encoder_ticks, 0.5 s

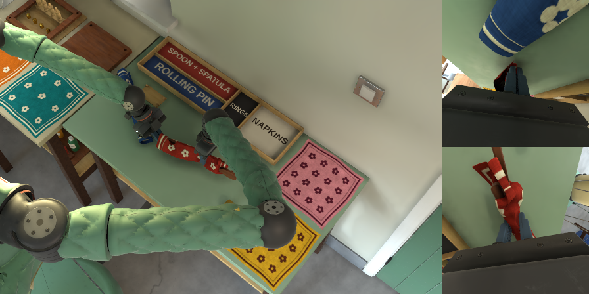R joints 93 66 -120 112 93 -68 -37, 612 -402 81, -20 11 -97, -96 17 21, 16. L joints 77 16 -109 97 91 -37 -30, 630 -224 31, -15 -56 -82, 97 -26 1, 2. Torso joints 731. Base. Camera -160 -813 1809, 43 19 -88, 42 -91 0
3107,2804,679,3325,3107,1278,1628,16,2922,2230,812,3151,3082,1624,1706,2,731,0,0,2048

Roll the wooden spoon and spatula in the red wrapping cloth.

3105,2807,680,3324,3107,1284,1627,13,2944,2242,807,3198,3062,1623,1752,1,732,0,0,2048
